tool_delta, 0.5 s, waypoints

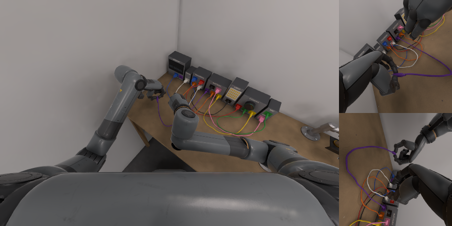R 67 450 331, 51 67 54, -69 -6 72, 15, tips 20 27 124, 25 68 125, 6 49 119, -12 33 68. L -66 489 405, 4 100 0, -81 4 -58, 0, tips 16 -35 107, 25 -54 109, 6 -45 63, -14 -43 56. Base. Head 0 58. Camera 1414, 0 85 53, 100 0 0

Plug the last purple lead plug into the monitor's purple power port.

R503553525497450491499t500500500i500499499m500500500r500500499 L522405498498504562501t502490495i499511493m500500500r500501500 B500500500
